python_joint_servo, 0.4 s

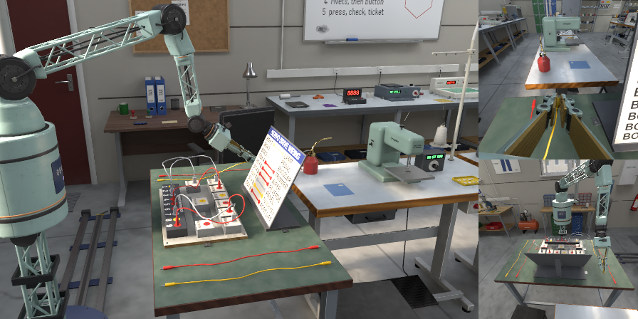R joints -30 70 100 -143 45 1, 954 360 892, 80 -4 -60, -13 -98 -12, 9. Torso joints 346. Base. Camera 489 -1459 1556, 20 92 -34, 98 -21 0
arm.servo_j([-0.518, 1.228, 1.741, -2.493, 0.788, 0.016])
arm.gripper.move(0.009)
torso.move(0.346)
base.move(0.000, 0.000, 0.000)

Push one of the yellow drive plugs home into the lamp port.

arm.servo_j([-0.477, 1.086, 1.845, -2.373, 0.545, 0.117])
arm.gripper.move(0.001)
